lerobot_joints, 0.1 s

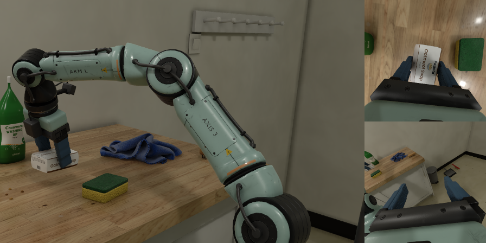R joints -10 -24 -3 136 61 45 79, 244 -45 184, 39 85 -36, 89 -45 -9, 94. L joints 93 22 -24 63 46 85 60, -95 713 73, 34 11 -93, -1 -99 -12, 63. Torso joints 264. Camera -742 -120 409, 79 58 -23, 60 -80 7
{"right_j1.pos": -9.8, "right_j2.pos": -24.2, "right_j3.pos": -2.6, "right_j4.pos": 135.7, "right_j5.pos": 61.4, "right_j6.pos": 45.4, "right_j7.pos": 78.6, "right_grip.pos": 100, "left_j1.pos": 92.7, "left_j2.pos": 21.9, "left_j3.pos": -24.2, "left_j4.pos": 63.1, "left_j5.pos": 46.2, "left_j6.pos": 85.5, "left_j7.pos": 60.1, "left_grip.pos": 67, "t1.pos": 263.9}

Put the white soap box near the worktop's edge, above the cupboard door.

{"right_j1.pos": -9.7, "right_j2.pos": -24.1, "right_j3.pos": -2.7, "right_j4.pos": 135.7, "right_j5.pos": 61.4, "right_j6.pos": 45.5, "right_j7.pos": 78.5, "right_grip.pos": 100, "left_j1.pos": 90.2, "left_j2.pos": 18.6, "left_j3.pos": -24.2, "left_j4.pos": 67.8, "left_j5.pos": 44.6, "left_j6.pos": 83.1, "left_j7.pos": 60.4, "left_grip.pos": 61, "t1.pos": 263.9}
